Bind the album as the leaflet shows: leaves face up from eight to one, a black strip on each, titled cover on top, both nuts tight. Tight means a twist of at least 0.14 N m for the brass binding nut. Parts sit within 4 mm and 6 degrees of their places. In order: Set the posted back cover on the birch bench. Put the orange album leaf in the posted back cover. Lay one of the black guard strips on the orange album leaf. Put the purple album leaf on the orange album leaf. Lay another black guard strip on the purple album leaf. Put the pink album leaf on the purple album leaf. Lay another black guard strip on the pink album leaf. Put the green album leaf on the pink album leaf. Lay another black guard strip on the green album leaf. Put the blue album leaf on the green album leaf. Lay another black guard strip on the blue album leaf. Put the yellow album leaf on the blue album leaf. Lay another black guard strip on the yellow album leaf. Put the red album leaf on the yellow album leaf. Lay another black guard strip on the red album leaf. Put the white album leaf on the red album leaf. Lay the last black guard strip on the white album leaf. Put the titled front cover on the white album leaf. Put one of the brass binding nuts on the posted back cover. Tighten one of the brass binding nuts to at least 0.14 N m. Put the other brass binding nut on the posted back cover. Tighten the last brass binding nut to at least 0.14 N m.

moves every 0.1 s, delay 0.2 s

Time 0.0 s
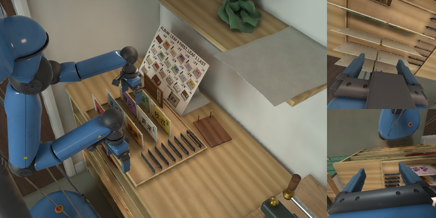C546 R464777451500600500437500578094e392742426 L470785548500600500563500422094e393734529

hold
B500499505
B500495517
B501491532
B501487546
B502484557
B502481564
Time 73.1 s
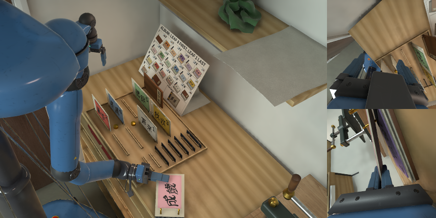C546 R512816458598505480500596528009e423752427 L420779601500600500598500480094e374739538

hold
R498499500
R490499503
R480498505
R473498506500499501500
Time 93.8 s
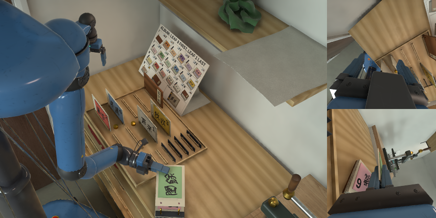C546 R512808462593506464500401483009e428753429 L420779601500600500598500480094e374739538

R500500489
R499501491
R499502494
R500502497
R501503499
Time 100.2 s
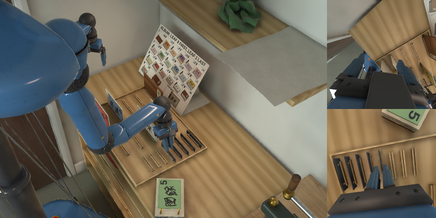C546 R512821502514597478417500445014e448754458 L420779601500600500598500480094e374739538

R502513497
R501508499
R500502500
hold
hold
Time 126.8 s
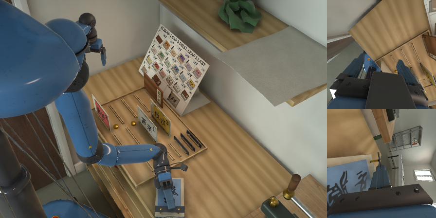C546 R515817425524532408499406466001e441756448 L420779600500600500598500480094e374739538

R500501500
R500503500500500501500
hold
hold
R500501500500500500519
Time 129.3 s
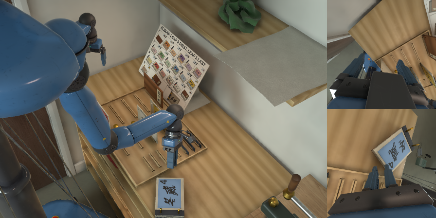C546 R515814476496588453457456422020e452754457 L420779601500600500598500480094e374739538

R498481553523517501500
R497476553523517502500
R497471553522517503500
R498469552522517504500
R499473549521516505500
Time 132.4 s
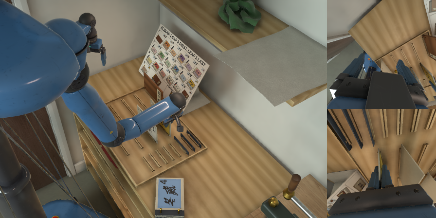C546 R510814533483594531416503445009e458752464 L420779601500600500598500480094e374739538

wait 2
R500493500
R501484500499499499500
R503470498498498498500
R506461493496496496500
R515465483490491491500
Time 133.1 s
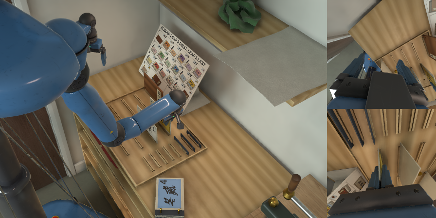C546 R510809533484594529417503444009e458752464 L420779601500600500598500480094e374739538

R524474475484487487500
R529481471482486486500
R531485470481485485500
R531486469479485485500
R529486468479486486500
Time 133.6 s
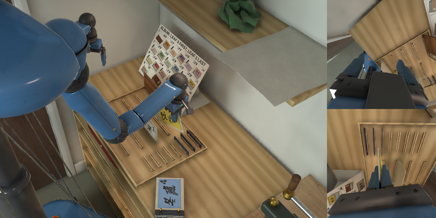C546 R521794521501600504431503428009e461750467 L420779601500600500598500480094e374739538

R525487468479486487500
R521488468478485488500
R514490470477485489500
R506493472477485491500
R500496472477484492500
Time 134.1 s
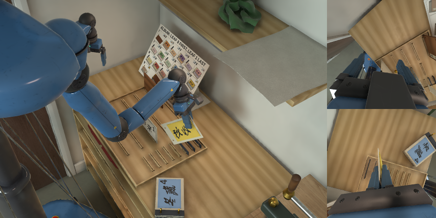C546 R535787504529591469453485413009e461750469 L420779601500600500598500480094e374739538

R495498473477484493500
R491500474476485494500
R488502475476485494500
R485506474477485494500
R483509473477485495500
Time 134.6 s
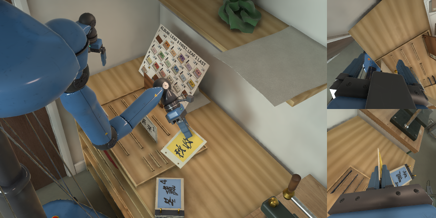C546 R533786489552565445475451417009e451753462 L420779601500600500598500480094e374739538

R482512474477485495500
R482514474477484495500
R481515474477484496500
R481516475478484497500
R481518477478483497500
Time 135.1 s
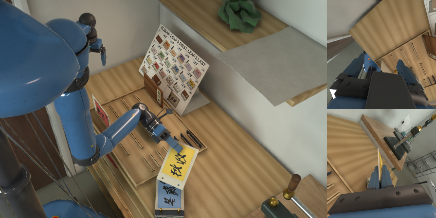C546 R523792474575533442490420441009e437756445 L420779601500600500598500480094e374739538

R481520479478483497500
R483521483480485498500
R487521487484488499500
R492519493490493500500
R497516498496497500500
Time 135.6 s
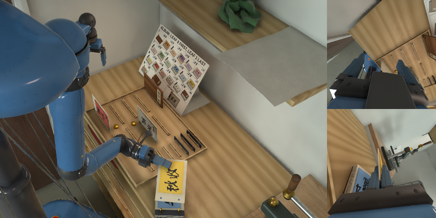C546 R513803463591509460499403477009e428753429 L420779600500600500598500480094e374739538

R500509500
hold
hold
hold
hold
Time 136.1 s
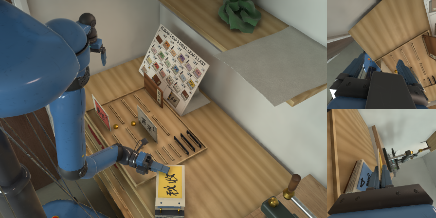C546 R512808462593506464500402483009e429753429 L420779601500600500598500480094e374739538

R499499494
R499499489
R500500489
R500501491
R499502493
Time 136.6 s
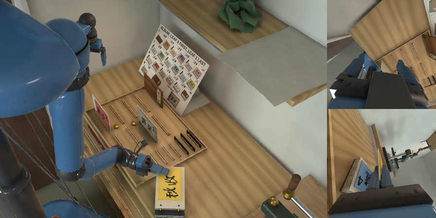C546 R511808459593506464500402482009e427753428 L420779601500600500598500480094e374739538

R500502496
R500502499
R500502501
R500502501
R500502501
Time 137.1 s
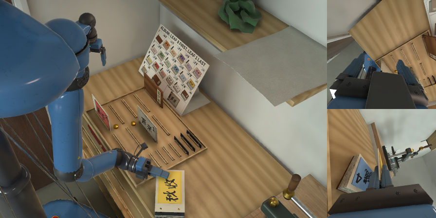C546 R511810457593506464500402483009e426753427 L420779601500600500598500480094e374739538

R500502500
R500503500
hold
hold
hold
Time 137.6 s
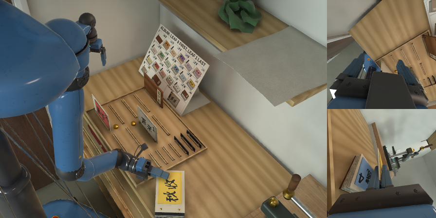C546 R512811457593506464500402482009e427753428 L420779601500600500598500480094e374739538

R500509499
R500517499500501500500
R500512500
hold
hold
hold
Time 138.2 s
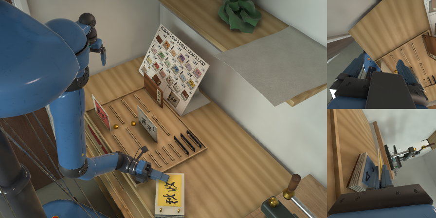C546 R511816457593506463499402483009e429754432 L420779601500600500598500480094e374739538

R499499500500500500510
R500499500499500500506
hold
R500500500
R498500500
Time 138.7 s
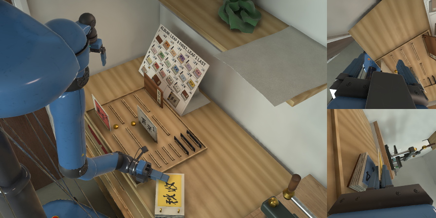C546 R512816457593506463500402483009e429754432 L420779600500600500598500480094e374739538

R490499504
R481498508501500500500
R471498513502501500500
R462497516502502500500
R462497520508505502500
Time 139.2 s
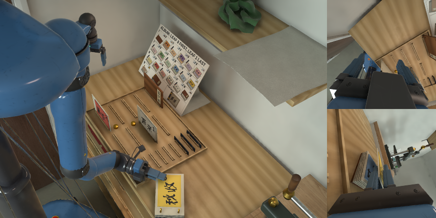C546 R507816459593506463500402483015e431754430 L420779601500600500598500480094e374739538

R466498525516510506500
R475499526520514507500
R485499525521516507500
R494498523522517507500
R501496522522517506500
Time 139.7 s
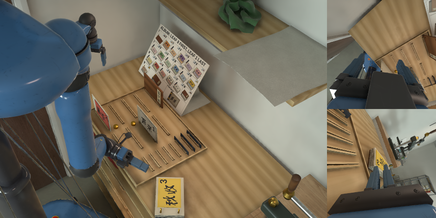C546 R489815471586521454502408462015e438755434 L420779601500600500598500480094e374739538

R506494521521518506500
R509493521520518505500
R512492521519518505500
R514490521519518505500
R516490521520518504500
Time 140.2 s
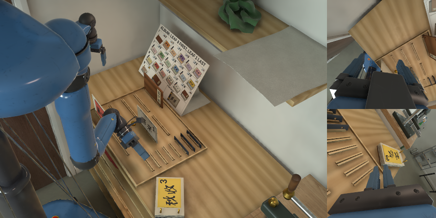C546 R490812483564552443493431428015e437755443 L420779601500600500598500480094e374739538

R519491521519519504500
R521492520519519505500
R523494519519518505500
R524498518519518505500
R525501518519519505500
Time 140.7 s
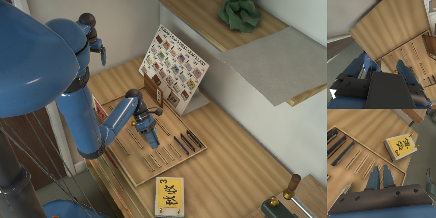C546 R500807495538577449468459414015e441755454 L420779601500600500598500480094e374739538

R526505517518519505500
R526507517518519505500
R526509516518519505500
R526511515518519505500
R525514513518519505500
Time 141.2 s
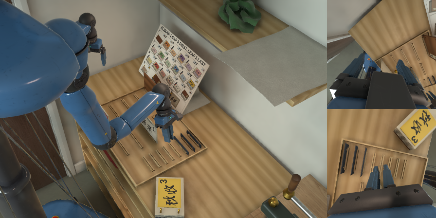C546 R514809505514595471440485421015e452753463 L420779601500600500598500480094e374739538

R522518512516518505500
R515520508511513503500
R507520503506506501500
R501513501502502500500
R499505500
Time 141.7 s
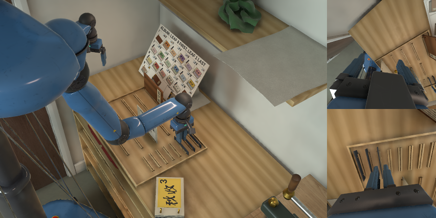C546 R527818512500600498417499444015e463750465 L421779601500600500598500480094e374739538

hold
hold
hold
R500506500
R500512500
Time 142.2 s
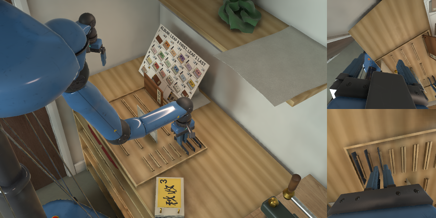C546 R527822512500600500416500445015e463750466 L420779601500600500598500480094e374739538

R500513500501500500500
R500512499
R500507499
R500502500
hold
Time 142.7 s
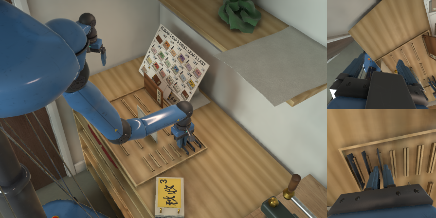C546 R527827512500600500416500445015e464750466 L420779601500600500598500480094e374739538

hold
R500499500500500500485
hold
hold
hold
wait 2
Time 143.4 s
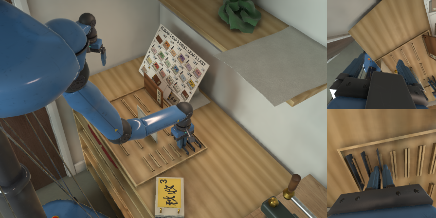C546 R527828512500600500416500445005e464750466 L420779601500600500598500480094e374739538

hold
hold
R500494500
R499486498499499500500
R497480488495496501500
R495478475490492502500
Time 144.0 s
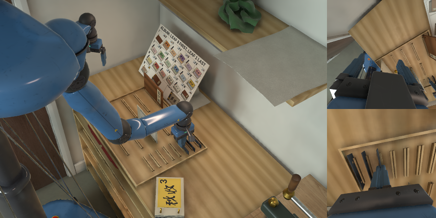C546 R527826512500600500417500445001e464750466 L420779601500600500598500480094e374739538

R495482459485487504500
R495487446481484506500
R496490438479484507500
R497491436479484508500
R498491436479484508500
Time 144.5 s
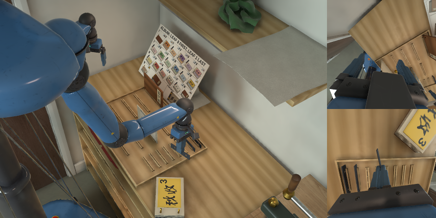C546 R525816491496597475431479431001e461751463 L420779601500600500598500480094e374739538

R497491436479484508500
R495492438478484509500
R493492442478485510500
R491492447478486511500
R489493452478488512500
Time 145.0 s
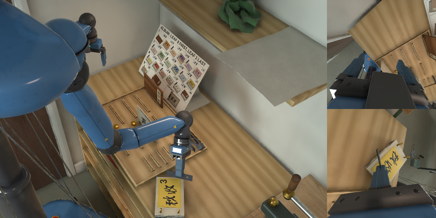C546 R522812457494578438459442430001e456753457 L420779601500600500598500480094e374739538

R487495458477489513500
R486496464477489513500
R487502472480491511500
R489508481484493509500
R493511490490496506500
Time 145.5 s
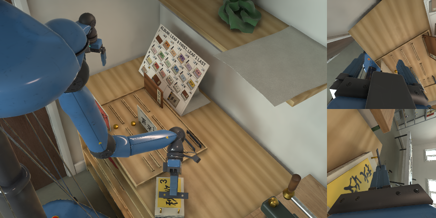C546 R515809434496546411490411455001e451755453 L420779601500600500598500480094e374739538

R497512497
R500508500
hold
hold
hold
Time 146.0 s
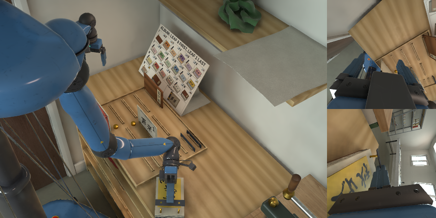C546 R513814430498534406499406466001e452754454 L421779601500600500598500480094e374739538

hold
R499500494500500501500
R498500488
R499502487
R500503490
R500503494
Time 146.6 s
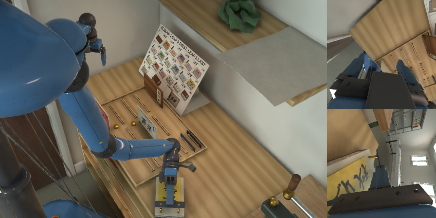C546 R513814427497534406500406466001e451754453 L420779601500600500598500480094e374739538

R500502497
R500503499
R500504500
R500503501
R500502501
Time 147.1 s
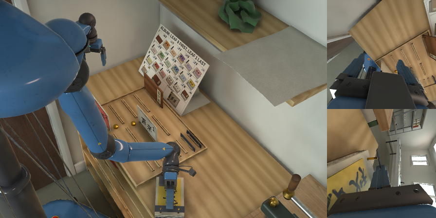C546 R513816424497534406500406466001e451754453 L420779601500600500598500480094e374739538

R500502501
R500502500
hold
hold
hold
